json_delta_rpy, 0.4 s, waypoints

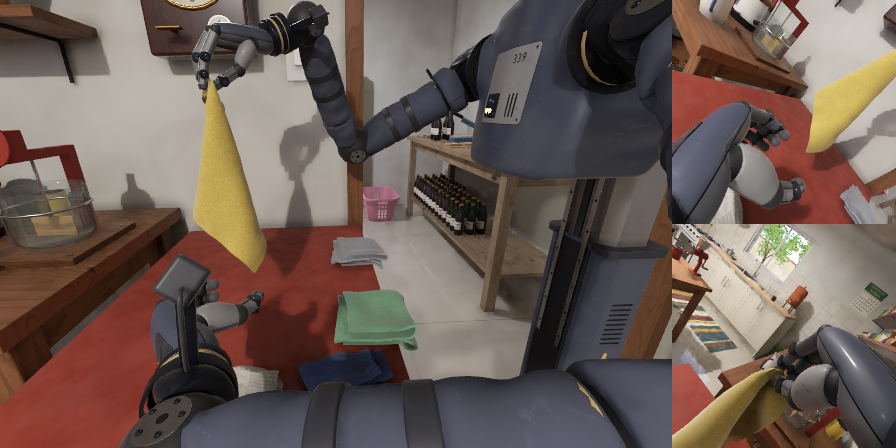R 609 -16 1203, 45 27 -85, 72 45 53, 0, tips 17 47 122, 22 60 126, 4 50 123, -12 50 122, -28 52 110. L 547 213 946, -30 -93 -21, -95 31 0, 49, tips 14 -15 124, 21 -79 125, 4 -80 125, -13 -80 122, -28 -82 109. Base. Camera 417 548 1161, -1 -94 -35, -100 2 -3

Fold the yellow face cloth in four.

{"right": {"position": {"x": 0.1, "y": 0.5, "z": 0.2}, "rotation": {"roll": 0.1, "pitch": 0.1, "yaw": -0.5}, "thumb": {"thumb_x": -0.1, "thumb_y": 12.1, "thumb_z": -5.3}, "index": {"index_x": -1.8, "index_y": -15.2, "index_z": -5.4}, "middle": {"middle_x": 0.0, "middle_y": -0.7, "middle_z": -0.4}, "ring": {"ring_x": 0.0, "ring_y": 0.6, "ring_z": 0.0}, "little": {"little_x": -0.5, "little_y": 1.6, "little_z": 0.0}}, "left": {"position": {"x": -0.1, "y": 0.1, "z": -0.4}, "rotation": {"roll": 0.0, "pitch": 0.0, "yaw": -0.1}, "thumb": {"thumb_x": 0.1, "thumb_y": -0.2, "thumb_z": 0.0}, "index": {"index_x": 0.0, "index_y": 0.2, "index_z": 0.0}, "middle": {"middle_x": 0.0, "middle_y": 0.8, "middle_z": 0.0}, "ring": {"ring_x": 0.0, "ring_y": 0.2, "ring_z": 0.0}, "little": {"little_x": 0.1, "little_y": 0.2, "little_z": 0.0}}}
